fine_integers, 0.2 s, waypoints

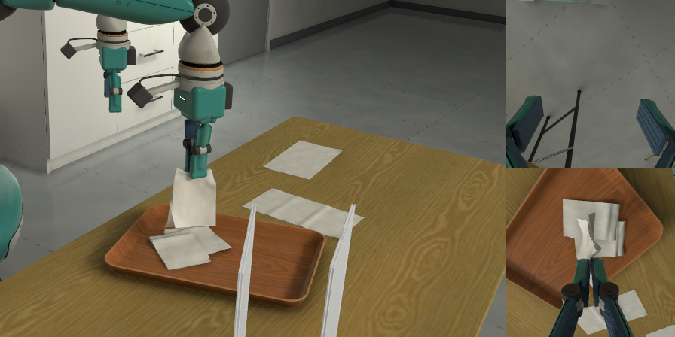R 487 -385 874, 0 0 -100, -26 96 0, 2. L 420 150 800, 0 0 -100, 0 100 0, 96. Camera 267 -1329 1280, 29 88 -38, 96 -28 7
48691,-38545,87367,4178,-31126,16,237,41999,15028,79972,7,-31405,16,9600

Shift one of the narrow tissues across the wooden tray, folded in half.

48778,-38825,87738,4162,-31129,48,499,42012,15034,79969,7,-31409,15,9600
